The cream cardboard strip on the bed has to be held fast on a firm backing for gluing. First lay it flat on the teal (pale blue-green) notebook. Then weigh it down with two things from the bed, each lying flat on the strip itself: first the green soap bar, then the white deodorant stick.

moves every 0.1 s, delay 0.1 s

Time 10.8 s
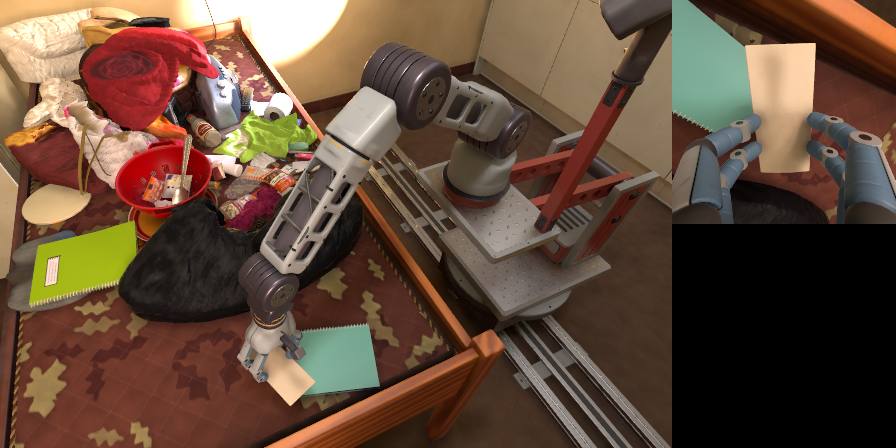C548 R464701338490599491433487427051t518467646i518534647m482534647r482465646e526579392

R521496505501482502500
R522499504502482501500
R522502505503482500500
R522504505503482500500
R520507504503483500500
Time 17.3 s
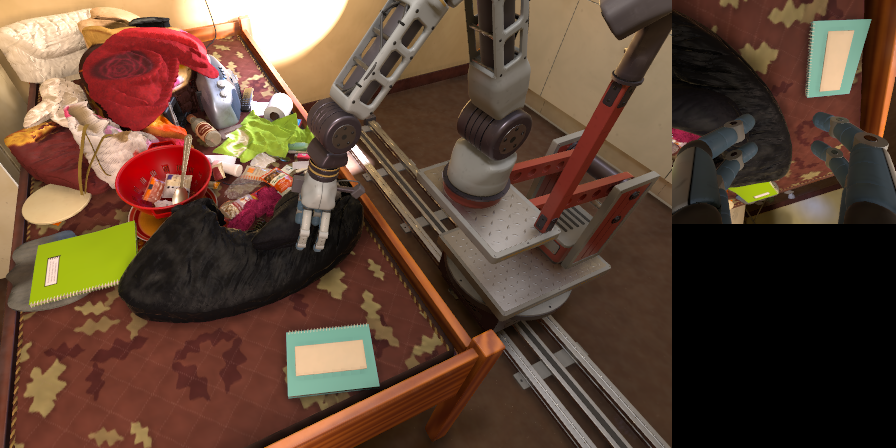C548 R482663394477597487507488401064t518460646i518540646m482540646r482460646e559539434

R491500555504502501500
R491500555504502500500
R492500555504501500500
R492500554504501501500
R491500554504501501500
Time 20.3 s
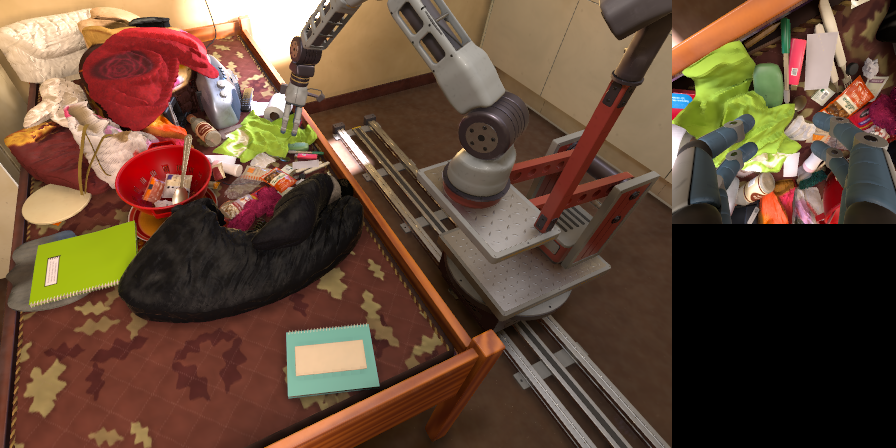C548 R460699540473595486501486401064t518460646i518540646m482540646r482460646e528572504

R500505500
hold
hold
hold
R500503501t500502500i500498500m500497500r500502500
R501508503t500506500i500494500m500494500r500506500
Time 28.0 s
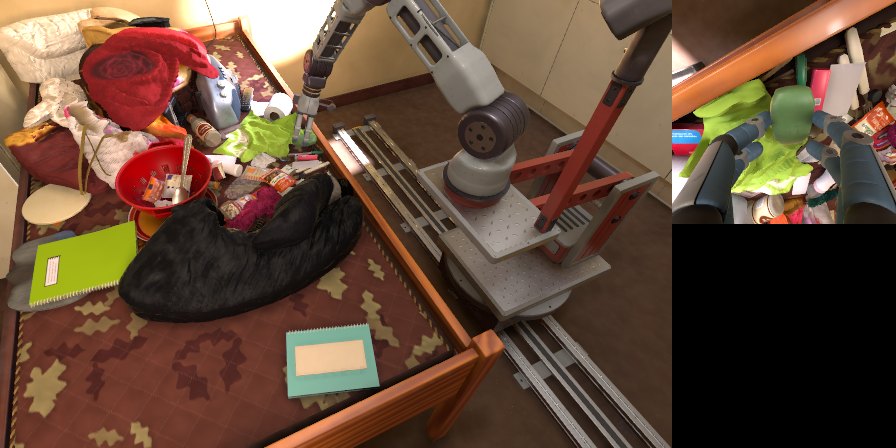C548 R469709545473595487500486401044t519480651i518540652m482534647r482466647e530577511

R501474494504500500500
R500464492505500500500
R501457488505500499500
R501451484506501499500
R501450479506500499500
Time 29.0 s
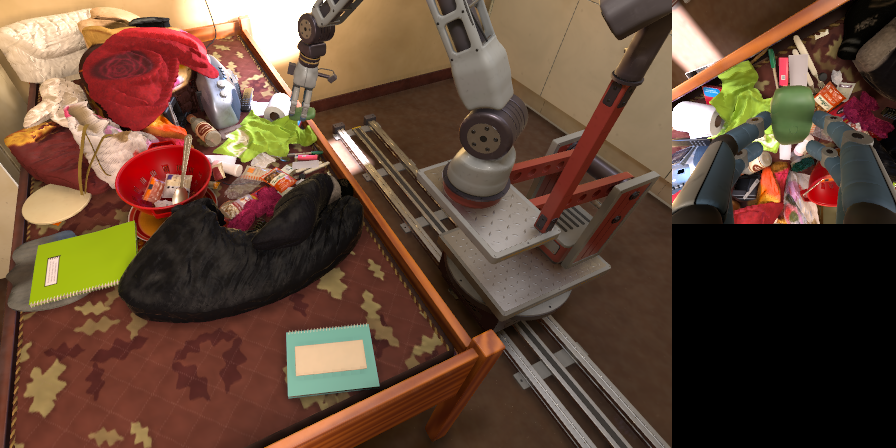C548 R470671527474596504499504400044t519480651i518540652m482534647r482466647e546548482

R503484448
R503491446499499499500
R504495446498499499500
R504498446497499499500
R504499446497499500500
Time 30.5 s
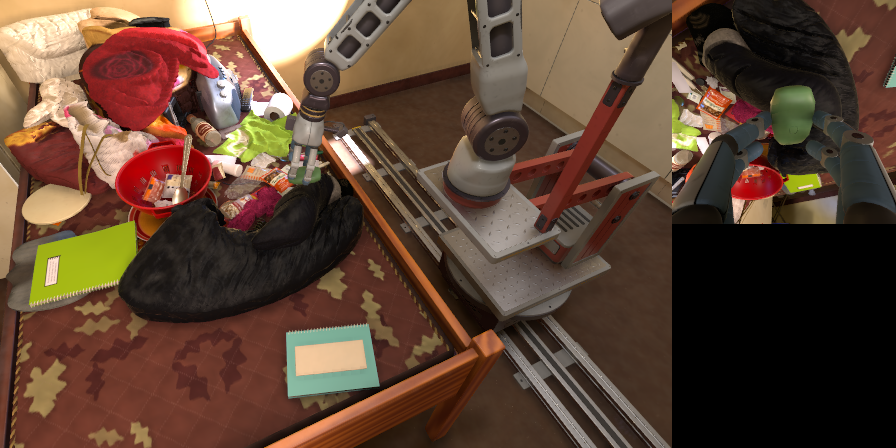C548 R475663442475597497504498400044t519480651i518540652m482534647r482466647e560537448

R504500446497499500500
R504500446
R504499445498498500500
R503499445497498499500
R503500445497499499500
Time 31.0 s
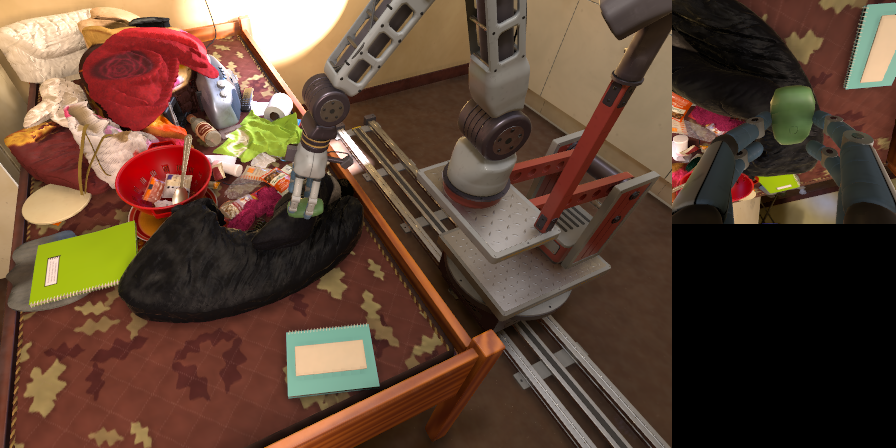C548 R477663413474596493505495400044t519480651i518540652m482534647r482466647e559538439

R503500445497499500500
R504500446
R504502446498499500500
R504506446498499500500
R504509446498499500500
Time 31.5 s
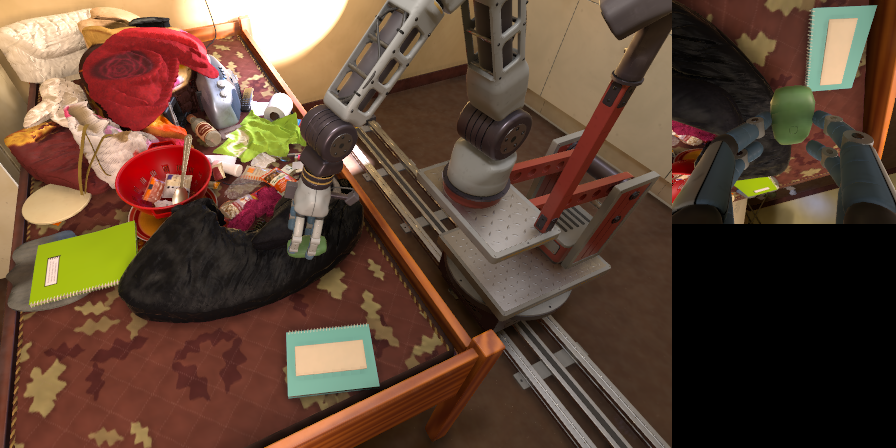C548 R479663385475596490507491401044t519480651i518540652m482534647r482466647e556541429

R504515448
R503522451500499500500
R502531457501499501500
R502539464502499501500
R502546474503500501500
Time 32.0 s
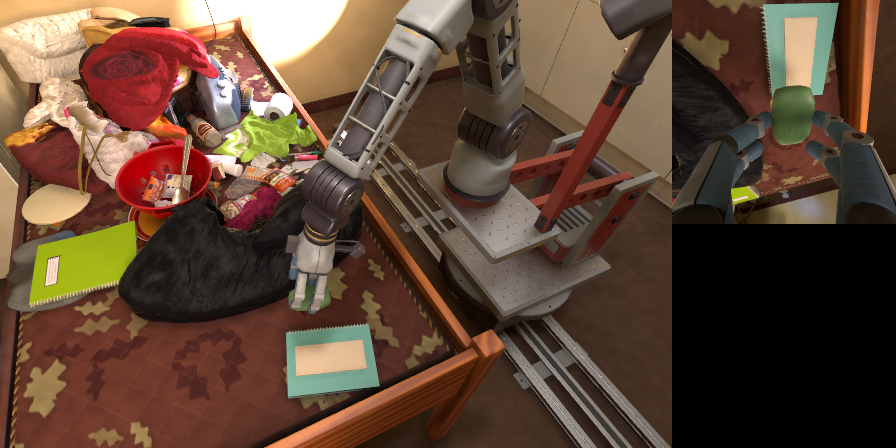C548 R480673358474596489508491401044t519480651i518540652m482534647r482466647e549549412

R502550482504500501500
R501550486504500501500
R501547489504500501500
R501539492
R501531496
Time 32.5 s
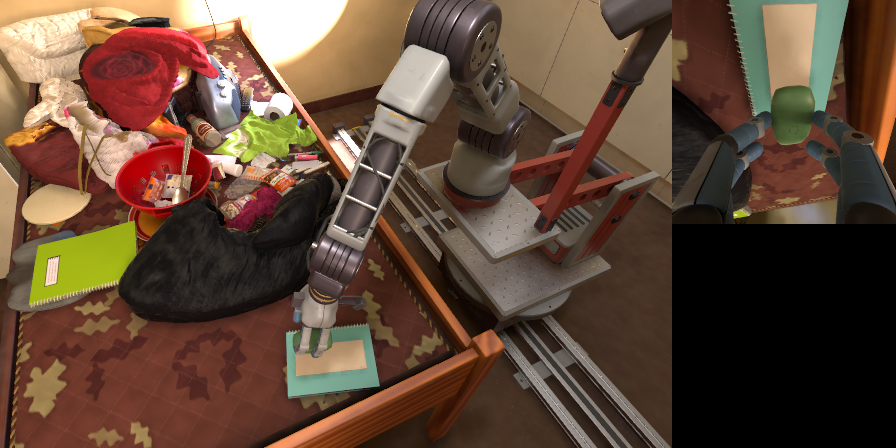C548 R481698349473596496508499400044t519480651i518540652m482534647r482466647e540564395

R500521499
R500512500
R500505500
hold
hold
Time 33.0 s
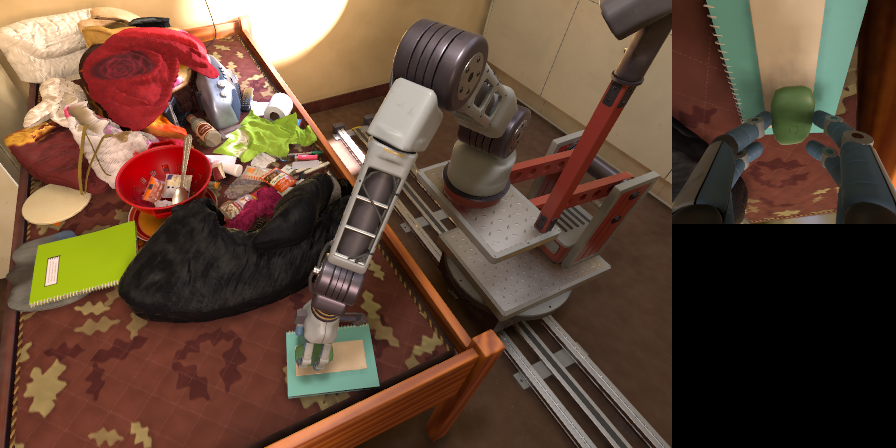C548 R481708347473596497509499400044t519480651i518540652m482534647r482466647e536571390

R500499500501500500500
hold
hold
R500500500
R500502500
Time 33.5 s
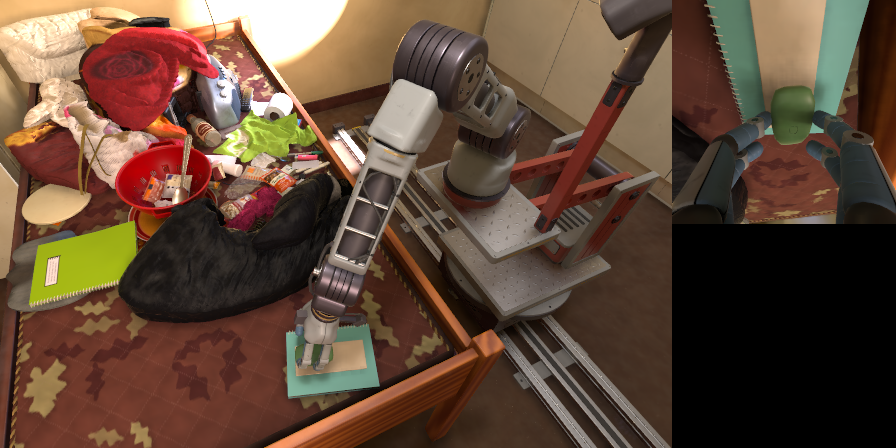C548 R481708347473596498508500400044t519480651i518540652m482534647r482466647e536571390

R500504500
R500505500
R500505500
R500505500
R501505500
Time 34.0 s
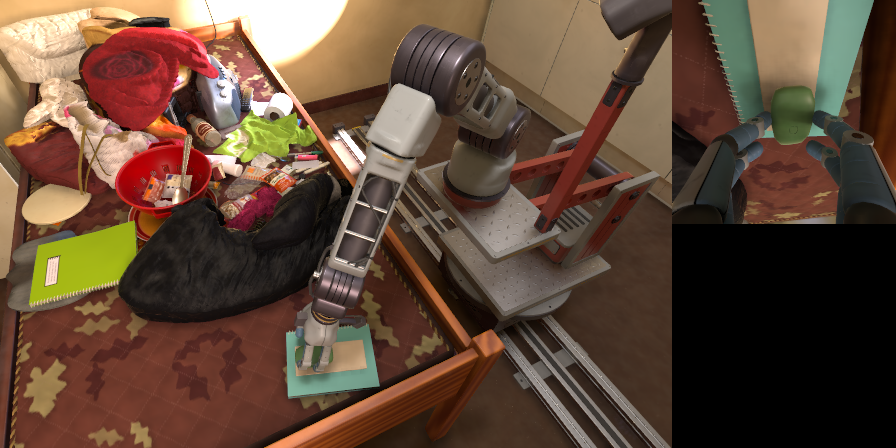C548 R481711347473596498509500400044t519480651i518540652m482534647r482466647e535572389

R501505500
R501505501
R500505500
R500505500
R500505500
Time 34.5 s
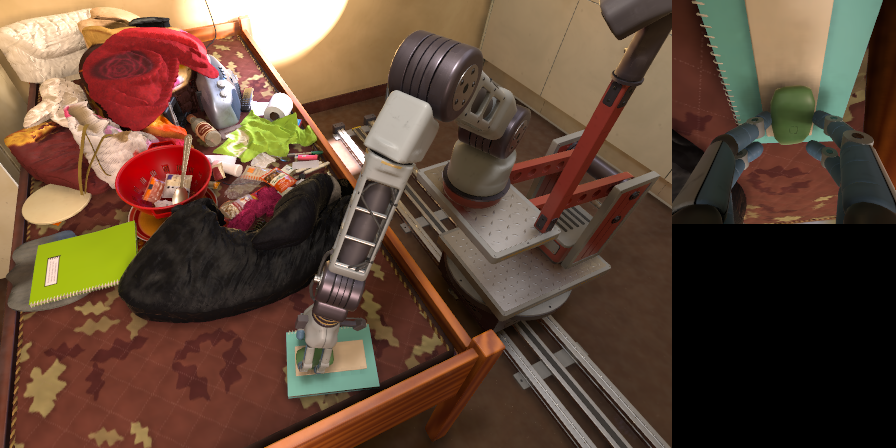C548 R481713347473596498509500400044t519480651i518540652m482534647r482466647e535574388

R500506500
R500500500
hold
hold
hold
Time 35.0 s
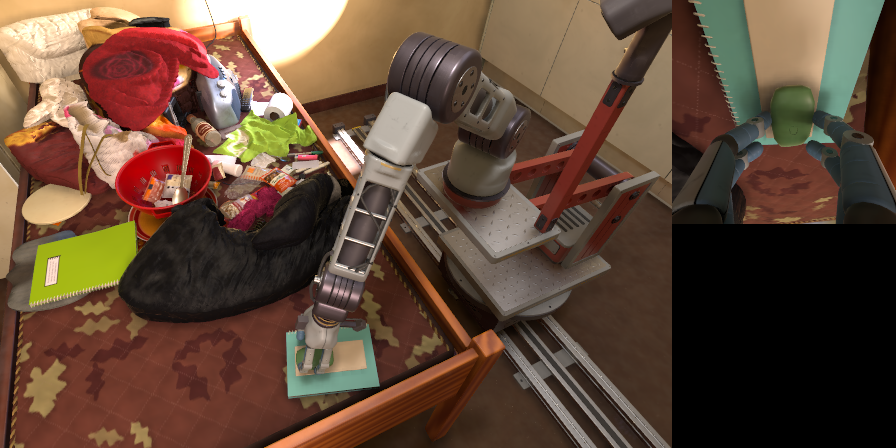C548 R481714348473596497509500400044t519480651i518540652m482534647r482466647e534574388

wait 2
Rt500511497i500481498
Rt500505499i500491500
Rt500499500i500500501
Ri500501500m500501500r500499500
hold
Rt500499499i500501500m500502500r500498500
Rm500503500r500497500
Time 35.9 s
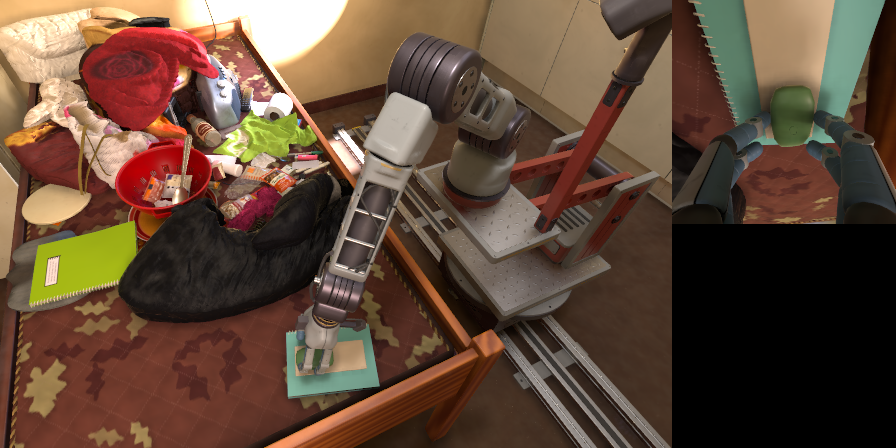C548 R481714348473596498509500400048t519478652i518542652m482535647r482466647e534574388

Rt500496498i500508501m500506500r500494500
Rt500495497i500520499m500509500r500491500
Rt499492497i500524497m500511500r500489500
Rt499490497i500520495m500510500r500489500
Rt499489498i500513495m500506500r500494500
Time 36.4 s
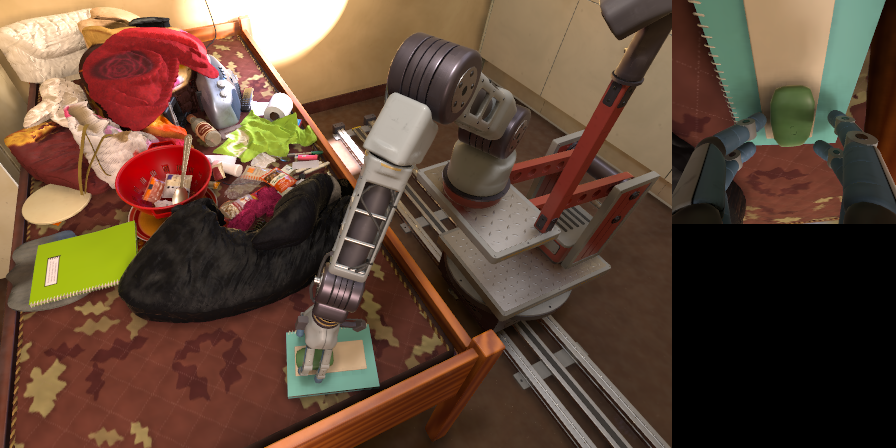C548 R481714347473596498509500400075t519471648i518563651m482545647r482456647e534575388

Rt500489499i500508497m500502500r500498500
R500497500i500505498m500499500r500501500
R500493500m500498500r500502500
R500485501m500497500r500503500
R499476501499501500500i500501499m500497500r500503500
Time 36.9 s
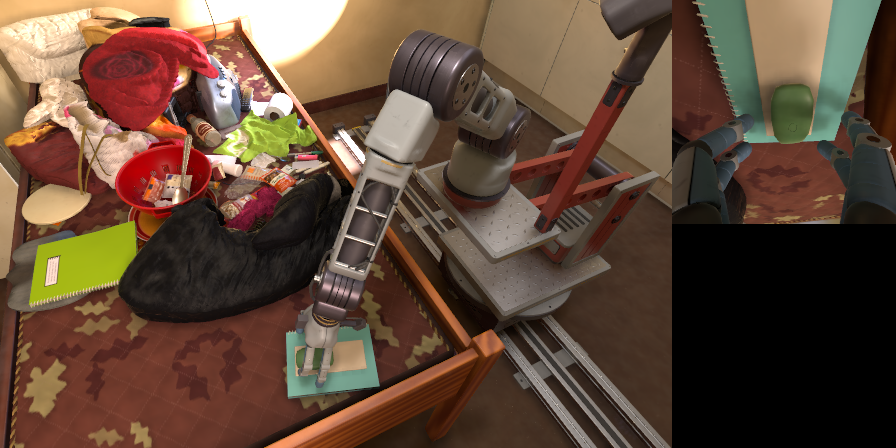C548 R481712348473596498509500400098t518459647i518573647m482547647r482453647e535574388

R499467503497505500500m500497500r500503500
R498461505494510499500m500497500r500503500
R497458508492514498500m500497500r500503500
R496459510491516498500i500499500m500497500r500503500
R496460510491517497500i500498500
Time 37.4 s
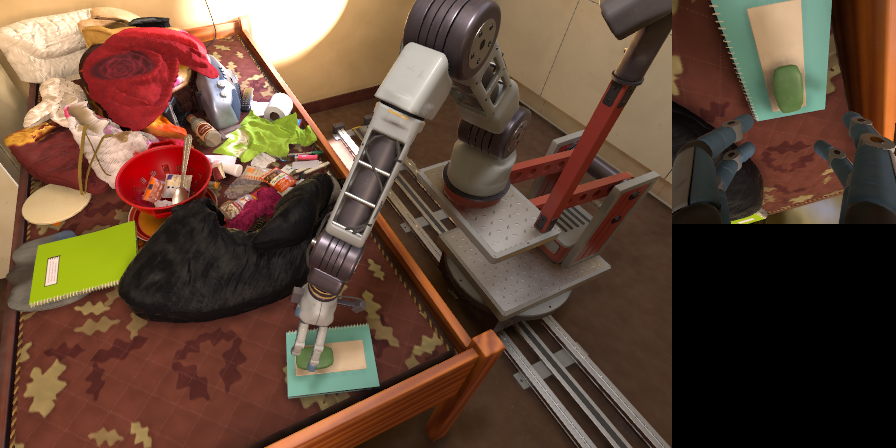C548 R480693350473596493493491401099t518459647i518574646m482543647r482457647e540562397

R496461510491517497500i500497500
R496464512491517497500i500497500
R494468515492518497500i500497500
R492473519493518496500
R491477522493518496500i500498500
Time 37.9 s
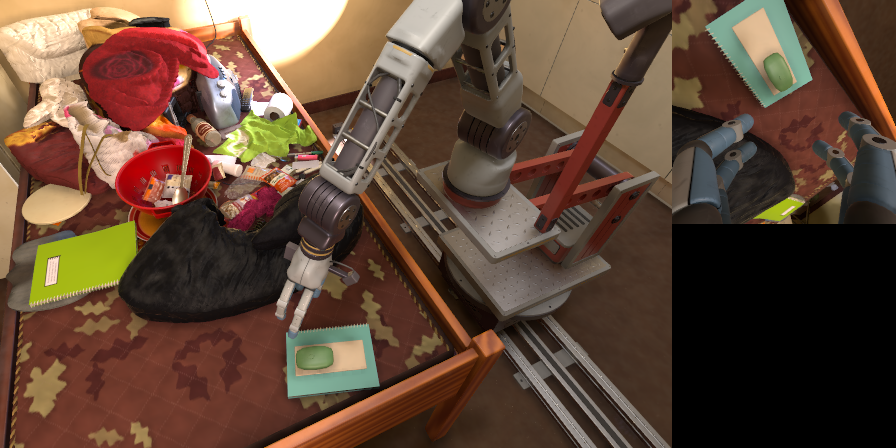C548 R478675356475596486462477411094t518459647i518569647m482542647r482458647e546551410

R491480525494518497500i500498500
R489483527495518497500i500497500
R488487529496518497500i500497500
R488490531496518497500i500497500
R487492533496518498500i500497500
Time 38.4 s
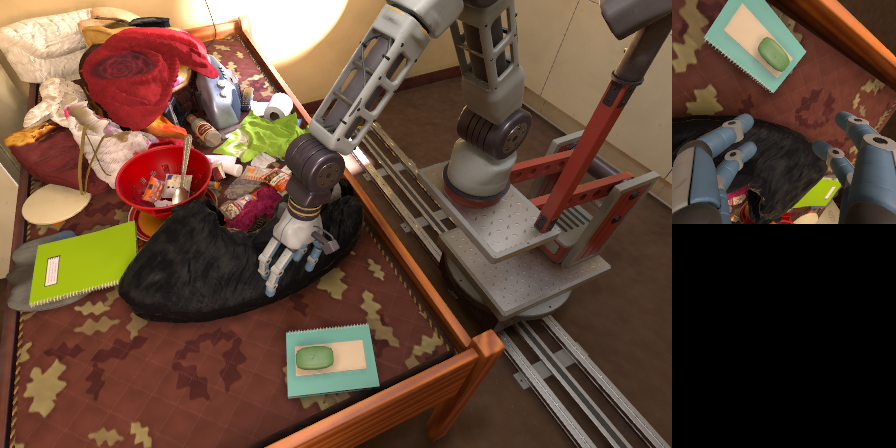C548 R473666370475596484434471431090t518459647i518565647m482542647r482458647e549546421

R486493535497519498500i500497500
R486496536497519498500i500497500
R485498537497518498500
R485499538497518498500i500497500
R485499538498519498500
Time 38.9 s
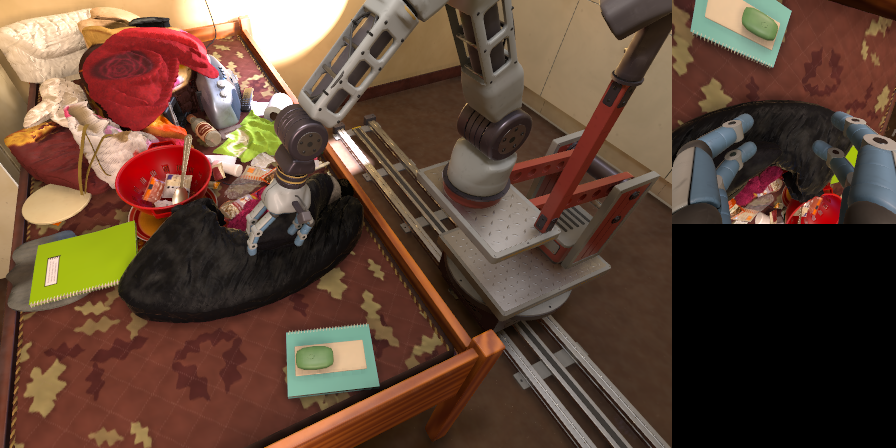C548 R465663389474596486414471458086t518459647i518561647m482542647r482458647e549544429

R485500538498519499500i500497500
R484500539498518499500i500497500
R485500539497518499500i500497500
R485500539497519499500i500497500
R485500538498519499500i500497500
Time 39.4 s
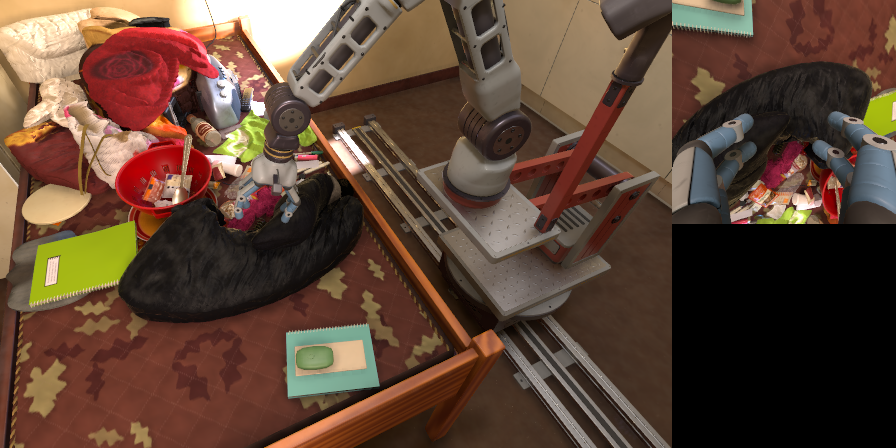C548 R457663409473596490405472491082t518459647i518557647m482542647r482458647e546544436

R484500538498519499500i500497500
R484500539497518500500i500497500
R484500539497518500500i500496500
R485500539497519500500
R485500538497519500500i500496500
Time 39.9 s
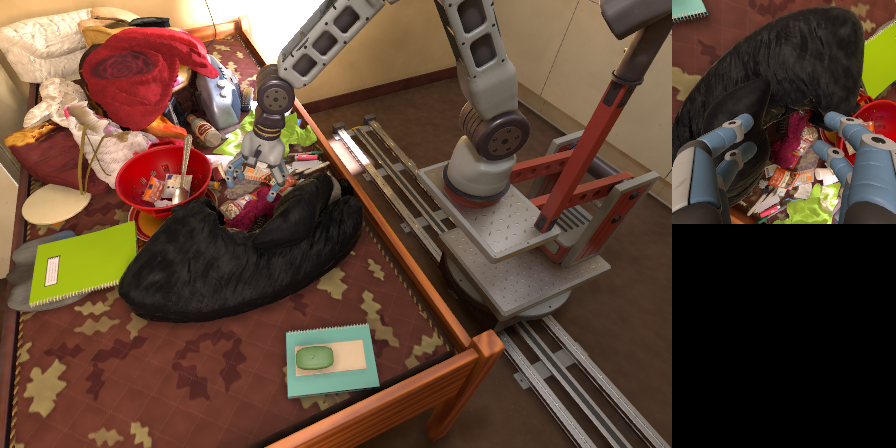C548 R449663430471596495407473525078t518459647i518552647m482542647r482458647e542545443

R485500539497518500500i500497500
R484500539497518500500i500497500
R484500539497519501500i500497500
R485500538497519501500i500497500
R485500538497518501500i500497500
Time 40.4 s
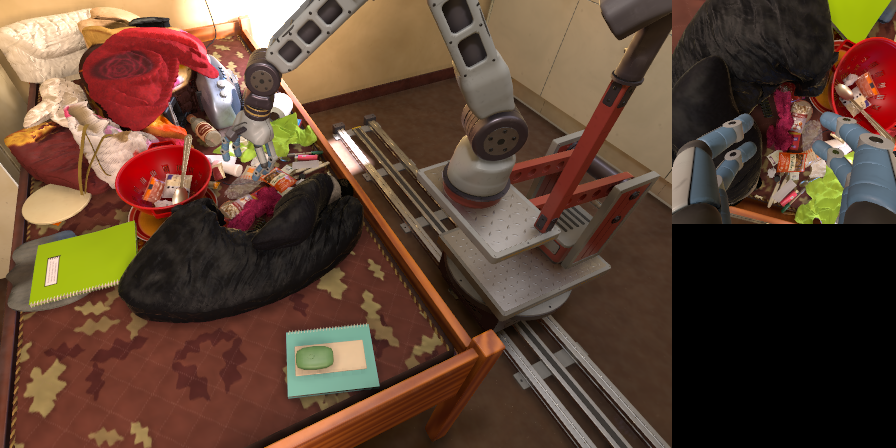C548 R441663450470595499421476556074t518459647i518548647m482542647r482458647e538547450

R485500538497518501500i500497500
R484500539497518501500i500496500
R484500539497519501500
R485501538497519501500i500496500
R486502537497518502500
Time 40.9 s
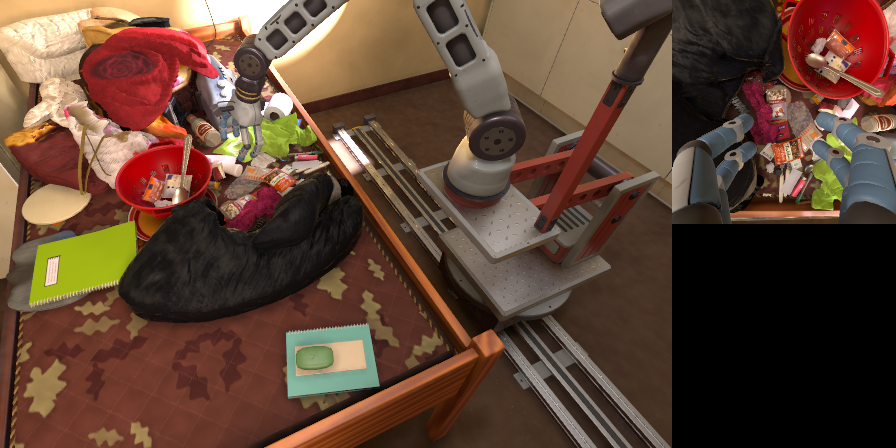C548 R433663471469595503444479580069t518459647i518544647m482542647r482458647e532551457

R486503536496518502500
R485505536496518502500
R486507534496518501500
R487509532496518501500
R488512531496519501500
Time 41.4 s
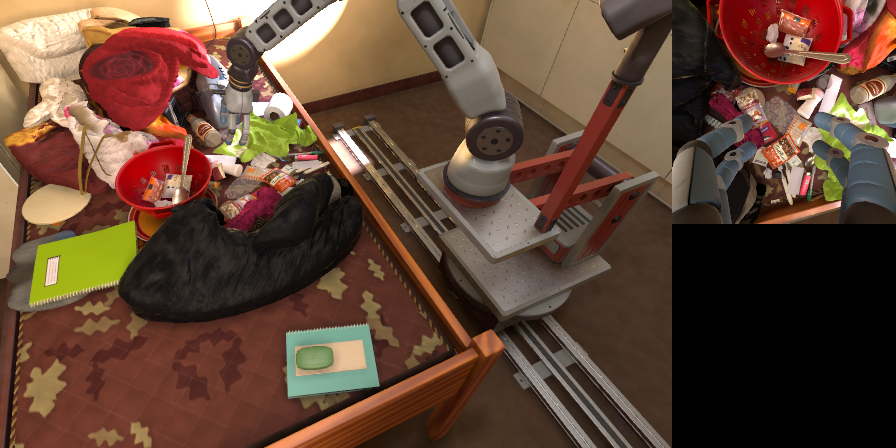C548 R426666489468595507474484595067t518459647i518542647m482542647r482458647e526556465

R488515529496519501500
R489519526496518501500
R490523523495518500500
R492529519495518500500
R494535515495518499500
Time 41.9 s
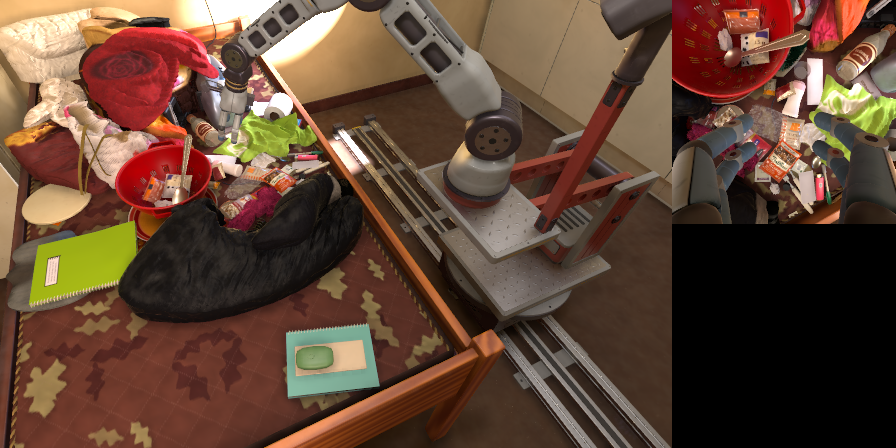C548 R421675504471595509507493599067t518459647i518542647m482542647r482458647e518565473

R495538512495517499500
R495540512495517499500
R496538509497514499500
R497534505498509499500
R498523502499504500500
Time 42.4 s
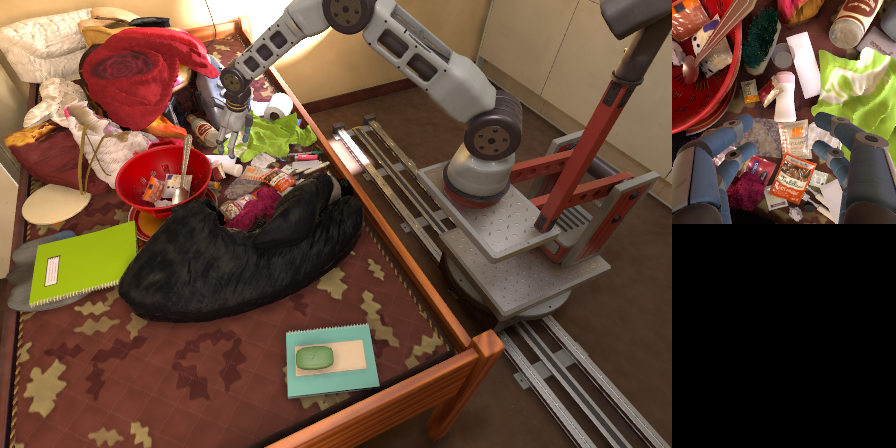C548 R418695509475596510535500594067t518459647i518542647m482542647r482458647e508579478

R500511501
R500501500500500500500
hold
R500500500
hold
R500503500
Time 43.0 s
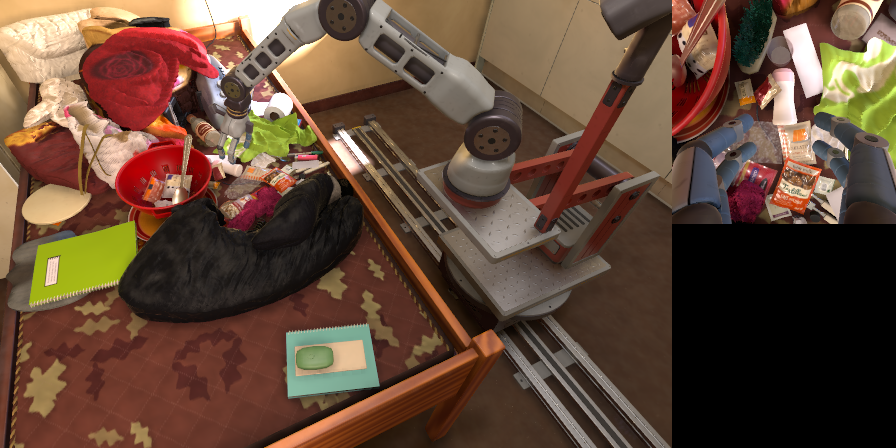C548 R418699510476597509537500593067t518459647i518542647m482542647r482458647e506582479

R500506500
R500507500
hold
hold
R500500500
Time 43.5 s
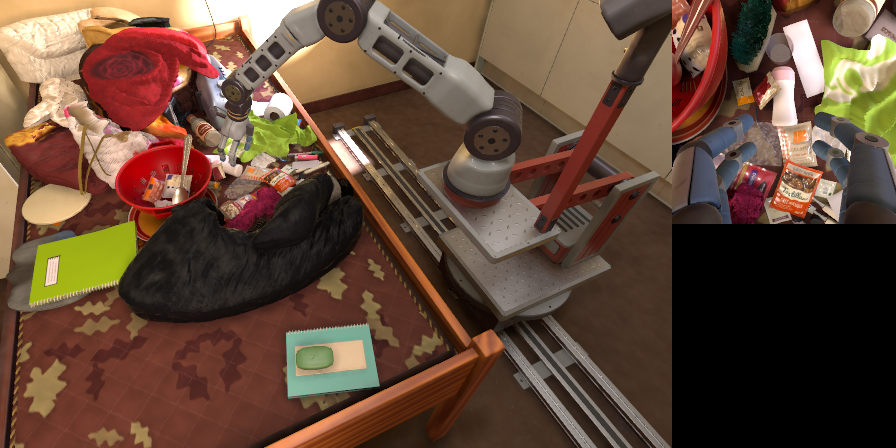C548 R418701510476597509537500593067t518459647i518542647m482542647r482458647e505584479

hold
R500503500t500504500i500496500m500496500r500504500
R500507500t500505500i500495500m500495500r500505500
R501514500t500505500i500495500m500495500r500505500
R501521500t500505500i500495500m500495500r500505500
R501525500t500501500i500499500m500499500r500501500
R500525500t500509499i500487498m500487498r500513498
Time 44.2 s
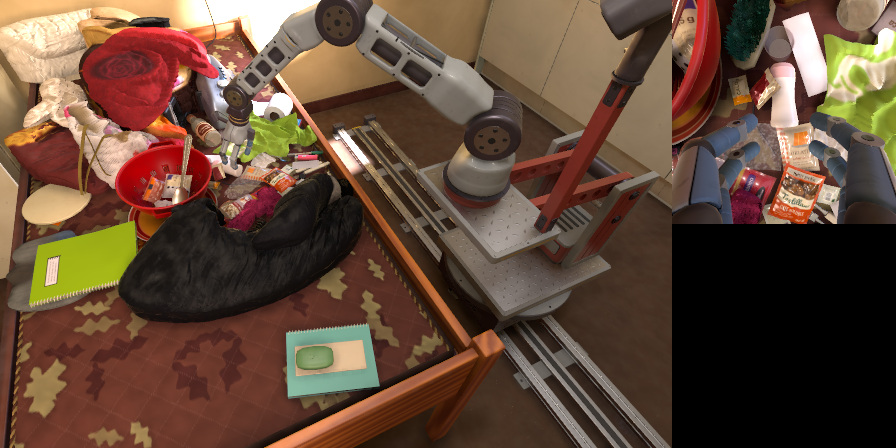C548 R418707510476597509537500593057t518464647i518537647m482537647r482463647e504587480

R500521500t500502500i500498500m500498500r500502500
R500520499t500506499i500492499m500492499r500508499
R500516500t500498501i500503501m500503501r500497501
R500514500t500498500m500502500
R500508500
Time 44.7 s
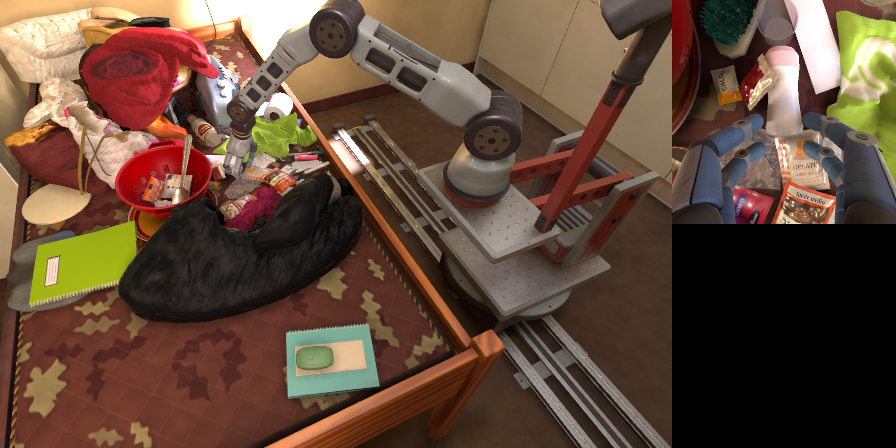C548 R419718510476597509537500593043t518470646i518529646m482530646r482470646e500593481

Ri500502500r500498500
hold
Rm500501500
Ri500499500r500501500
Rt500503500i500496500m500497500r500504500
Rt500507500i500492500m500493500r500508500
Rt500510500i500490500m500490500r500510500
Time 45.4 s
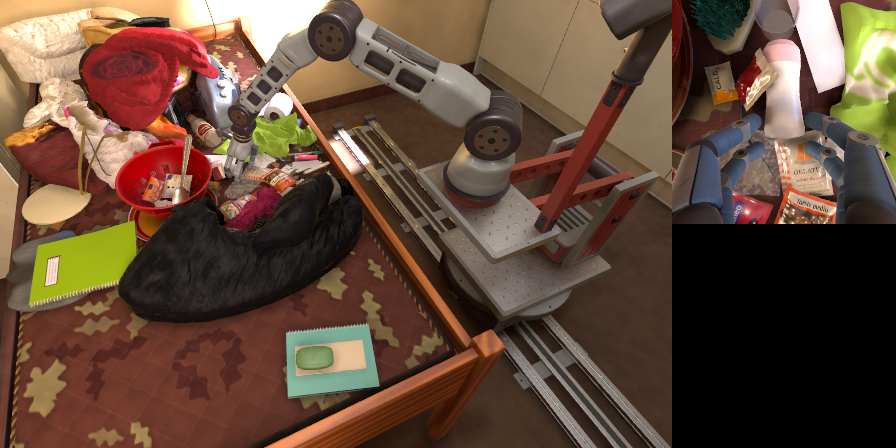C548 R419720510476597509537500593047t518468646i518531647m482532646r482469647e500595481

Rt500511500i500489500m500488500r500511500
Rt500505499i500491498m500493499r500507498
Rt500514496i500478493m500484495r500517494
Rt500522492i500468487m500476490r500524489
Rt500523492i500468488r500522491
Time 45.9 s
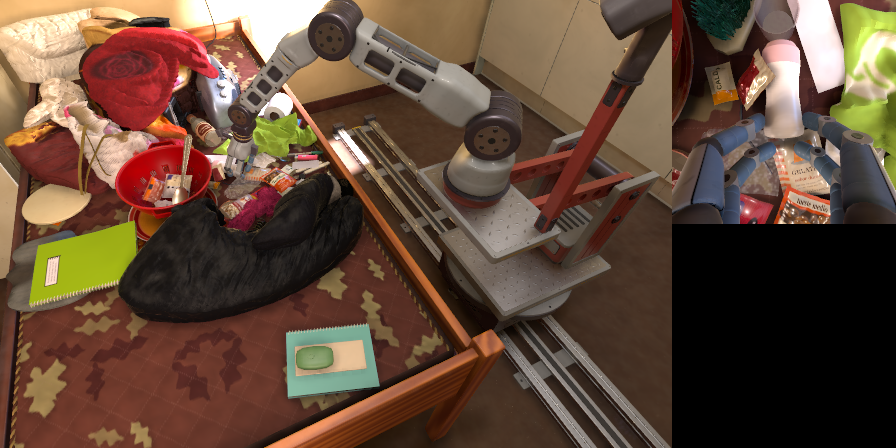C548 R419720510476597509537500593038t518473647i518527647m482516644r482486644e500595481

Rm500487494r500512495
Rm500493497r500507498
hold
Rr500507497
hold
R501500501
R504500503
R508498506
R511495508
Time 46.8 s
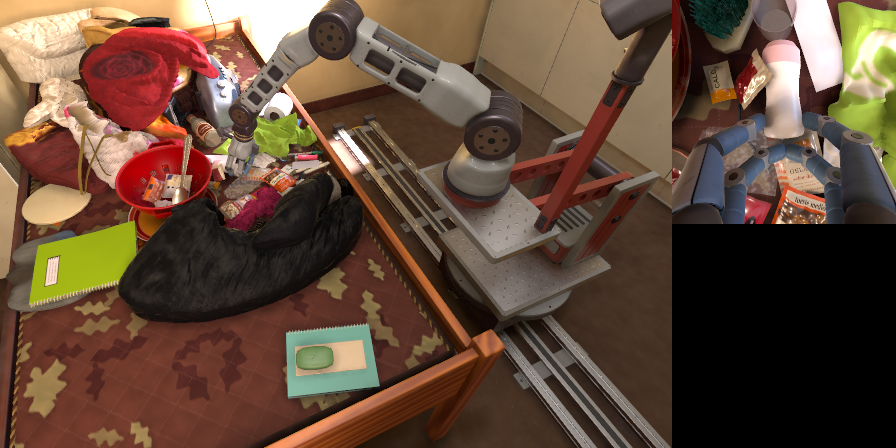C548 R420720510476597509537500593037t519474647i518527647m482507641r482495641e500594481

R510491508
R508487506
R507485503
R505483502
R503486502
